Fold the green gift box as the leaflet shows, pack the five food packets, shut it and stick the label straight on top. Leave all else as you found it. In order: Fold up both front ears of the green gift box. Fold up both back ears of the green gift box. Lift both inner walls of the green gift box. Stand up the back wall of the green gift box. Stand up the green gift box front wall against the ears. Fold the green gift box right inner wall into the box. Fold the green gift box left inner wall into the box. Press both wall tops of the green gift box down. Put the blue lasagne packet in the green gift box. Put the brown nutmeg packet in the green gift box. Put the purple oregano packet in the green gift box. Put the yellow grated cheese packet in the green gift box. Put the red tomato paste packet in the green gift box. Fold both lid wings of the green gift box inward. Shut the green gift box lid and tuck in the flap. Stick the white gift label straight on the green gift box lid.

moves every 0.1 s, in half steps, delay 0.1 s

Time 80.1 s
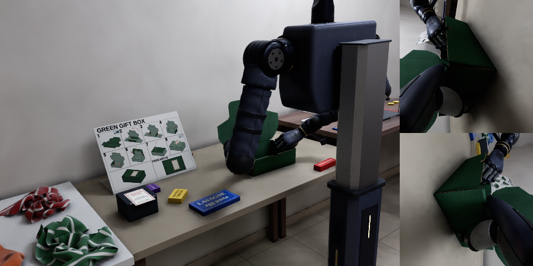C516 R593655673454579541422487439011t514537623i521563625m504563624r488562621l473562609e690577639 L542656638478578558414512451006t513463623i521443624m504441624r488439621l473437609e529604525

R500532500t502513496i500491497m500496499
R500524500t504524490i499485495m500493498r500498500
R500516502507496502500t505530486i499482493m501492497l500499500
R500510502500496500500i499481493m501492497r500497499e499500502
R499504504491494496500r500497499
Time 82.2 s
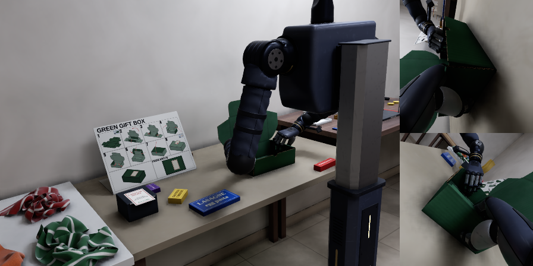C516 R593654673460591492426463444006t511537623i521558624m504558624r487558621l472563609e675577649 L542656639477579558414511450006t513463624i521444624m504441624r488439621l473437609e530604524

R494502499508502492500t510533483i499485495m500493498r501495498l499497500
Rl500497500
Rm500493497
Ri498485494l501497499
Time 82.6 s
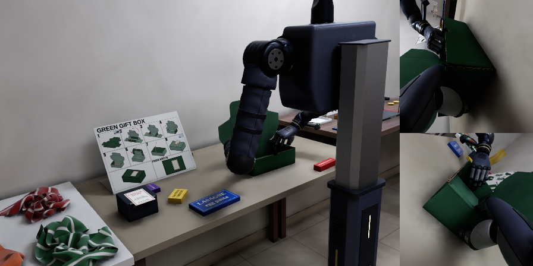C516 R593654673468595500423474442004t514539623i522558625m504558625r488559621l472561609e678574650 L542656639477578558414512450006t512463624i521444624m504441624r488439621l473437609e530604524

hold
R496504501504502499500t508528486i498488495m501495498
R495504497518504498500t508523490i499491497m500497499r500497499l500499500
R495504495531506499500t508519492i499493498
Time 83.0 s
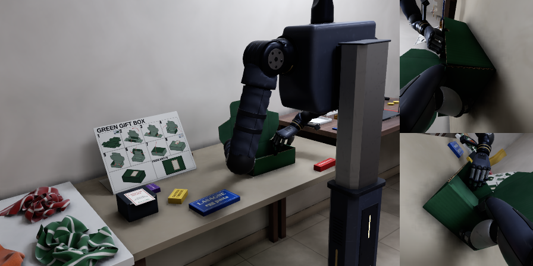C516 R593654673468595501422475442004t514539623i521558625m504558624r488559621l472561609e678574650 L542656639477578558414511450006t512463624i521444624m504441624r488439621l473437609e530604524

R497506495533504508500t507517493i500494498m500498499
R499508494531502517500t506515494i500495498
R498508492531502519500t505514495i500495499m500498499l501499500
R498510492531502517500t504513496i500496499e529514466
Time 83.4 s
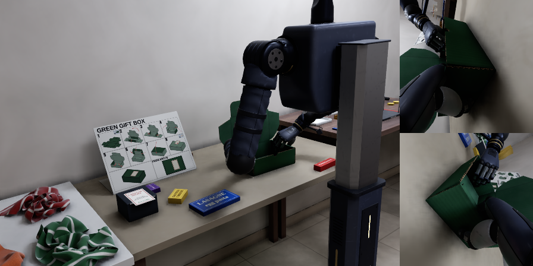C516 R593654674464590524422485440005t517539623i521559625m504559625r488559621l472560609e686573646 L542656639477578558414511450006t512463624i521444624m504441624r488439621l473437609e530604524

R498512492527500516500t503512496m500498499e522518466
R499514494522500513500
R497518495514502507500t502511496
R497522497507500502500i500497499
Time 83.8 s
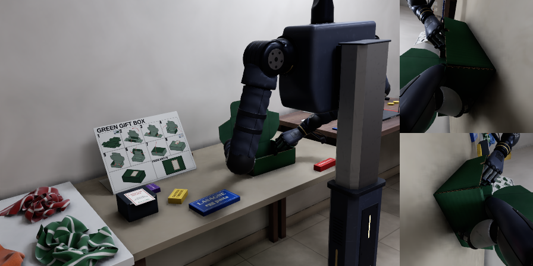C516 R594655673455579541423488438005t517539623i521559625m504559625r488559621l473560609e691576640 L542656639477578558414511450006t512463623i521444624m504441624r488439621l473437609e530604524

R497528497t499510497i500494498r500499500
R497532497
R499534496
R500534498505498503500
